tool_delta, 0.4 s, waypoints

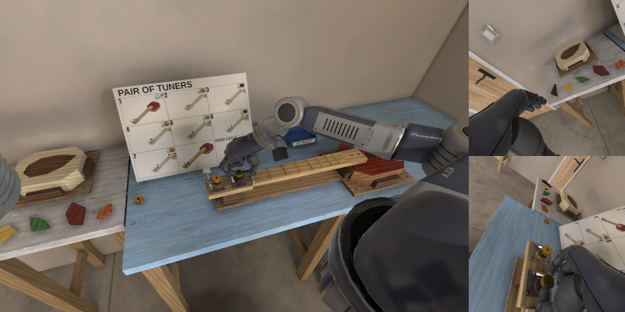R 13 469 420, -1 100 1, -100 -1 8, 9, tips 18 30 106, 18 64 108, 7 44 63, -10 42 56, -22 42 51. L -537 302 43, 0 100 0, 53 0 -85, 96, tips 15 12 123, 21 -106 124, 4 -106 125, -13 -107 122, -28 -104 102. Base. Camera 1369, 0 68 73, 100 0 0

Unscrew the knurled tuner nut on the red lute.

R502502501500501403491t499505498i501493497m500500500r500500500l501499501 L500500500500500500500 B500500500
